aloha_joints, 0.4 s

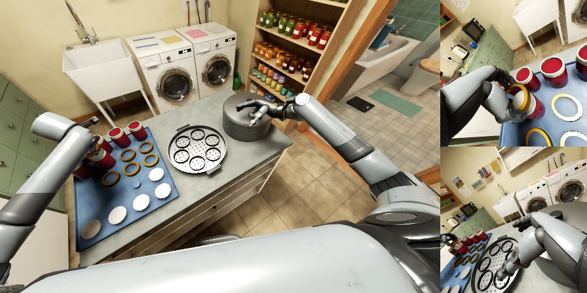R joints 17 57 -16 99 114 -47 15, 586 -188 206, -16 89 -42, 98 18 0, 96, tips 17 -13 122, 29 106 123, 6 107 125, -13 40 67. L joints 9 56 -12 104 22 -83 69, 558 477 146, 0 1 -100, -66 -75 -1, 65, tips 17 -8 124, 27 -89 125, 6 -89 124, -14 -42 57. Torso joints 739. Camera 123 -11 644, 58 -9 -81, -15 -99 0
[0.150, 0.978, -0.201, 1.822, 0.385, -1.457, 1.209, 0.68, 0.017, -0.008, 0.124, 0.027, -0.089, 0.125, 0.006, -0.089, 0.124, -0.014, -0.042, 0.057, 0.297, 0.994, -0.281, 1.724, 1.998, -0.816, 0.261, 1.00, 0.017, -0.013, 0.122, 0.029, 0.106, 0.123, 0.006, 0.107, 0.125, -0.013, 0.040, 0.067, 0.739]

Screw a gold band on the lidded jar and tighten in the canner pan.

[0.137, 0.964, -0.206, 1.810, 0.374, -1.427, 1.214, 0.52, 0.019, -0.034, 0.121, 0.026, -0.075, 0.125, 0.006, -0.075, 0.122, -0.013, -0.042, 0.057, 0.297, 0.994, -0.281, 1.723, 1.998, -0.816, 0.261, 1.00, 0.017, -0.013, 0.122, 0.029, 0.106, 0.124, 0.006, 0.107, 0.125, -0.013, 0.040, 0.066, 0.739]
